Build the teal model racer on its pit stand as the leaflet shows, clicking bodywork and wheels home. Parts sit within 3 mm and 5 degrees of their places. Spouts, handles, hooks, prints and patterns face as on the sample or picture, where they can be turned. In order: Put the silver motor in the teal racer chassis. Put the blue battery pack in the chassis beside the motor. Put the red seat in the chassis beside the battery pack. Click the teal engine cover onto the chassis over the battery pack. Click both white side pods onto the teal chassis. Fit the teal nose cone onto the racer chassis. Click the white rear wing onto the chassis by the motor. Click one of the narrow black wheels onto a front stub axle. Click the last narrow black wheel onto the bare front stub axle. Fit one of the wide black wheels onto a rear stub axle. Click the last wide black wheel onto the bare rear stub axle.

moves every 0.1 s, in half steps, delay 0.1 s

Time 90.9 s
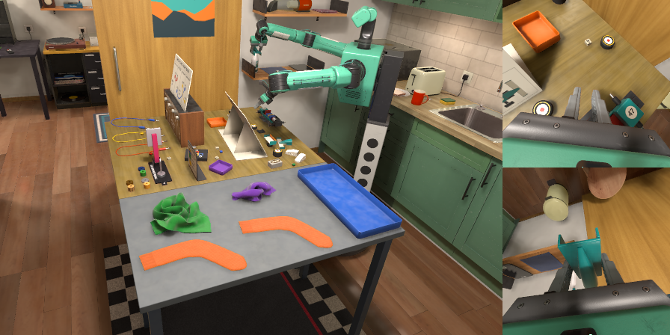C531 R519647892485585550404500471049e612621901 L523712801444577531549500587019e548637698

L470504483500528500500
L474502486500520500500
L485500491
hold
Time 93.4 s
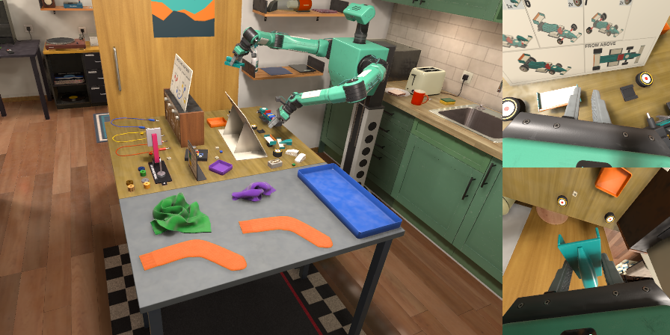C531 R485647800455585527449500414049e546621866 L547713728436577497495500600019e650633672

B501464575
B501466571
B501468566
B501471560
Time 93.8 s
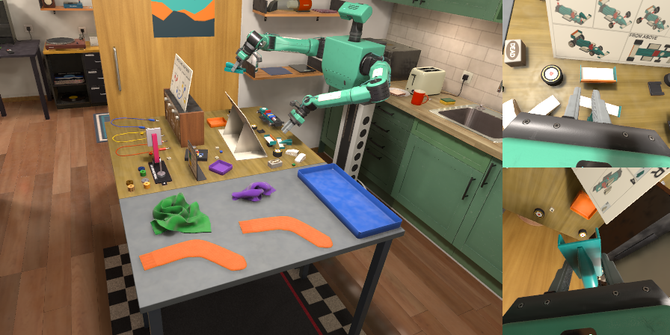C531 R489647770450585516469500405049e534621849 L565713714438577483473500596019e677633681

B500474554
B500478547
B500482539
B500485531
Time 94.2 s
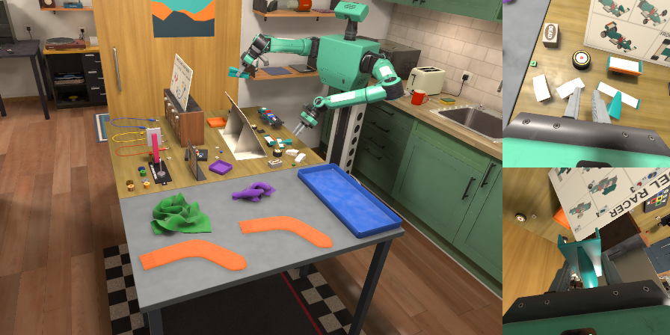C531 R495647752448585509483500401049e529621838 L578713707441577475460500592019e690633689

B500489523
B500493515
hold
hold
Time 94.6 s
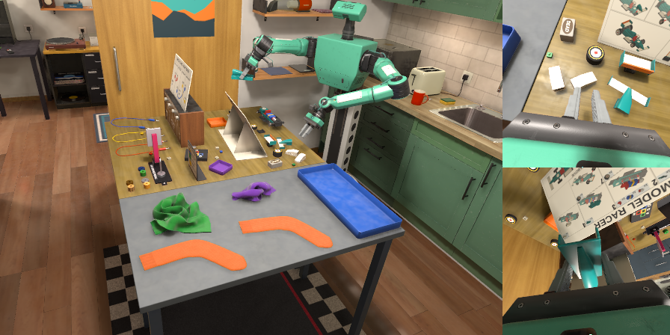C531 R499647743448585505490500400049e527621831 L585713704443577470453500588019e699633694

hold
R512510512500504500500e499496503 L502500495504496500500
R524526524498508501500e492494512 L503502488509490500500
R538544535498514501500e489490520 L503504483515482500500
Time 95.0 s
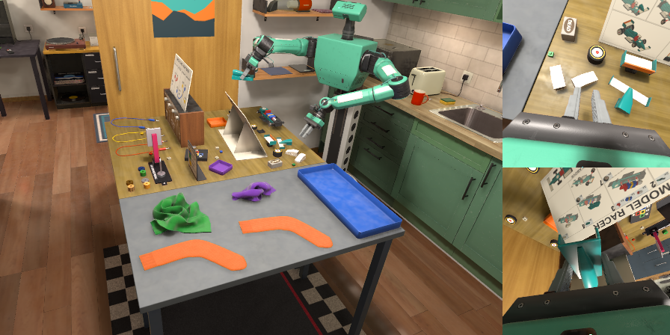C531 R500648743447585506490500401049e526620832 L586713703443577471452499588019e699633694

R549558546498522501500e491482519 L504504485521474497500
R557568553496530502500e494474520 L504502485523472498500
R561570556496534502500e499474512 L504502485523472498500
R563570555496536502500e503472503 L505502482523470498500
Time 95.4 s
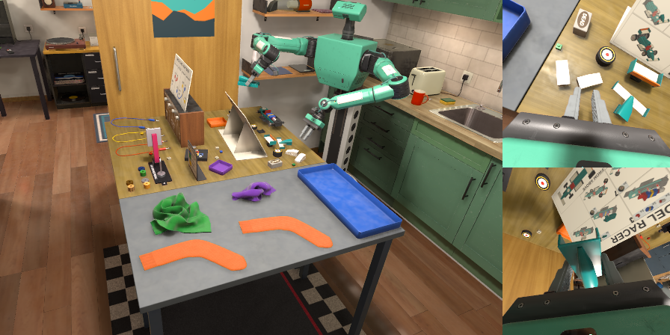C531 R510660752447584512474498403049e524616838 L586715700449582473438487578019e699633694

R563570555498536501500e507472497 L504502485524470500500
R563572555498536501500e507482492 L505504487526472499500
R563572555496538502500e506498489 L506504484525472497540
R563570555496538502500e500520491 L504502485523472498540
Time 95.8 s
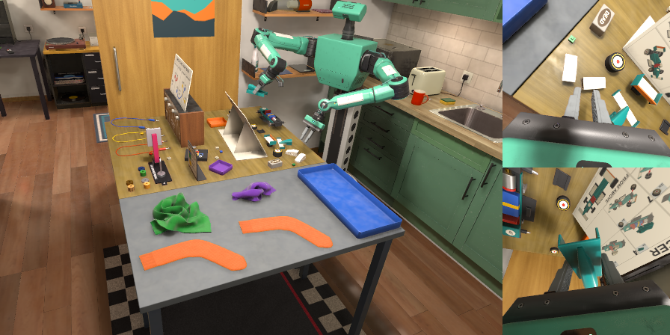C531 R523676764450583524450495414049e525611838 L587716696456587478423475559019e698634694

R563572555496538502500e501522488 L503504488523472498540
R563572555496536502500e504518485 L503502488523472498528
R564570554496536502500e501526488 L502500486524470500500
R563572555496538502500e497544493 L504502485526470499500
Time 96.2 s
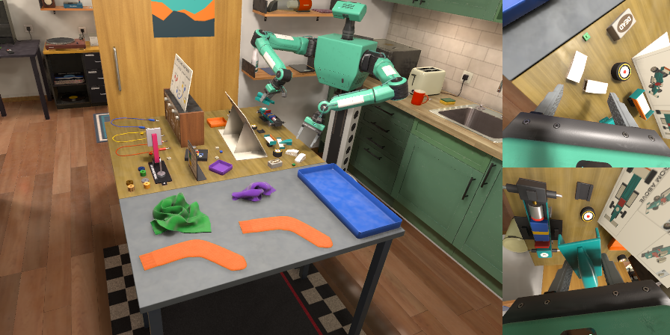C531 R536692775457583535428492431049e525613836 L588717692461591486412468536079e697635694

R560574554496536502500e497550493 L504500485525472497500
R551574554496532502500e497546497 L503500488523472498500
R541572551496526502500e494548505 L503502488523472498500
R524558542498518501500 L502502486523472498500
